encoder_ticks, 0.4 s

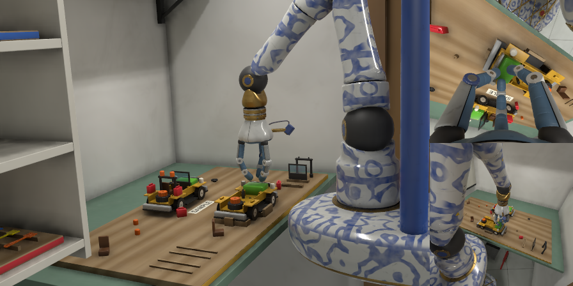R joints 64 12 53 132 -15 41 -89, 368 -82 100, 1 0 -100, 3 100 0, 17, tips 0 -10 148, 17 10 150, -16 10 149. Torso joints 485. Base. Camera -203 1212 471, 46 -86 -20, -89 -46 -6
2776,2182,2651,3552,1881,2516,1037,17,0,-10,148,17,10,150,-16,10,149,485,0,0,2048

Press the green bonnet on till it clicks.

2776,2183,2651,3552,1881,2516,1037,0,0,-8,147,6,4,146,-8,5,147,485,0,0,2048
